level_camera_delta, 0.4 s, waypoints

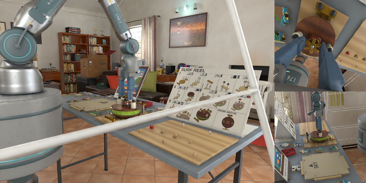R -39 190 984, 0 100 0, 74 0 -68, 45. Base. Camera 1111, 0 16 99, 100 -1 0

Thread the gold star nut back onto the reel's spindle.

R501501500499499501515 B500500500
